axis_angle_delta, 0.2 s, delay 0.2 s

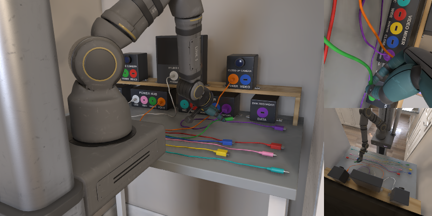R 500 -146 61, 41 -63 -66, 83 56 -2, 0, tips 13 31 104, 13 47 105, 6 37 57. Base. Camera -379 -392 363, 84 46 -28, 47 -88 -3

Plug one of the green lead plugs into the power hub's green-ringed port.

position: -2.3 7.3 3.4; rotation: -0.34 -0.32 0.88 17.4; thumb: 0.1 0.4 -0.1; index: 0.1 -0.5 -0.2; middle: 0.0 0.0 -0.1
